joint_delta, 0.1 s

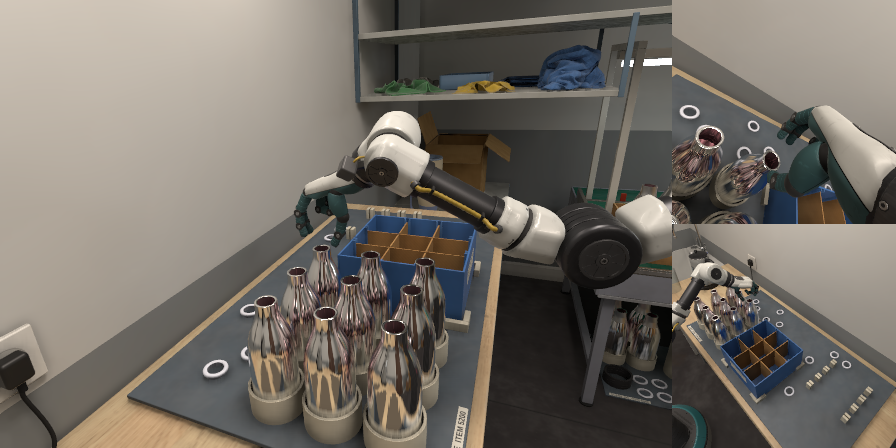R joints 62 5 59 -16 -75 22, 713 -338 1132, 17 -9 -98, 87 -45 19, 46, tips 15 16 124, 24 77 125, 6 77 125, -10 40 66, -22 40 59. Torso joints 405. Base. Camera 607 330 1409, 11 -93 -36, -99 -9 -5

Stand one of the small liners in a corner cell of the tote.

R493500496500510503501t500500500i500501500m500501500r500500500l500500500 B500500500
